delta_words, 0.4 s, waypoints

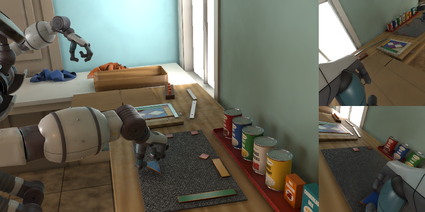R -62 606 1039, -11 98 14, 76 -1 65, 25, tips 24 27 134, 25 89 135, 9 56 79. L -468 419 1893, -3 98 -17, -99 0 17, 19, tips 25 -31 133, 25 -86 135, 9 -54 93. Camera 641, -2 35 94, 100 6 0

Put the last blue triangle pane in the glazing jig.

R left 36 up 15 away 160 ccw 27 close 15t502521492i504480491m500500500 L right 0 open 1m499500499
